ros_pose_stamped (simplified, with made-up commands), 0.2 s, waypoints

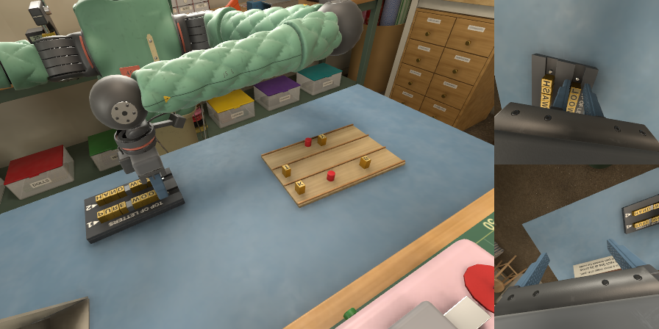R 632 -409 274, 0 0 -100, 0 100 0, 110. L 676 -33 44, -1 1 -100, 99 12 -1, 25. Camera 1119 37 442, -72 22 -66, 36 93 -8
right_pose: {position: {x: 0.6320, y: -0.4092, z: 0.2738}, orientation: {x: 0.000, y: -1.000, z: 0.000, w: 0.001}}
right_gripper: {position: 0.1100}
left_pose: {position: {x: 0.6765, y: -0.0326, z: 0.0439}, orientation: {x: -0.663, y: -0.749, z: -0.001, w: 0.006}}
left_gripper: {position: 0.0251}

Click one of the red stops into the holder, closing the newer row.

right_pose: {position: {x: 0.6321, y: -0.4092, z: 0.2737}, orientation: {x: 0.000, y: -1.000, z: 0.000, w: 0.001}}
left_pose: {position: {x: 0.6782, y: -0.0277, z: 0.0604}, orientation: {x: -0.663, y: -0.749, z: -0.001, w: 0.006}}
